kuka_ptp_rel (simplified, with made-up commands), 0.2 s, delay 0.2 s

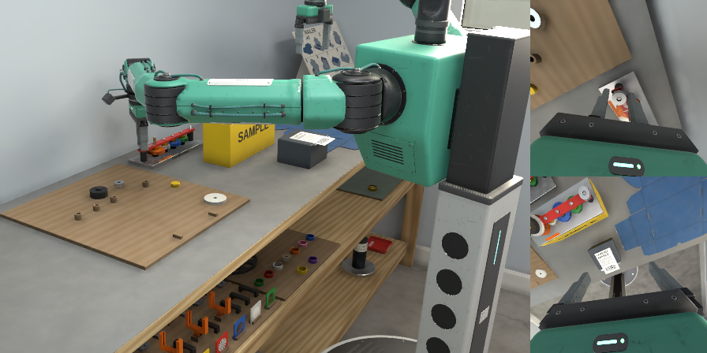R joints 121 34 -93 107 -61 96 -106, 488 -112 1184, 0 0 -100, 0 -100 0, 110. L joints 87 41 -89 69 88 -87 94, 727 335 926, 1 -1 -100, 91 -41 1, 35. Torso joints 610. Base. Camera -630 1278 1496, 63 -68 -38, -72 -69 3

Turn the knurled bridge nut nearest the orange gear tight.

R: PTP_REL {A1 -0.36, A2 0.11, A3 -0.23, A4 0.46, A5 -0.40, A6 -0.45, A7 0.16}
L: PTP_REL {A1 -1.01, A2 0.15, A3 1.00, A4 0.03, A5 -0.53, A6 0.18, A7 19.80}
SET_torso({t1 5.2})
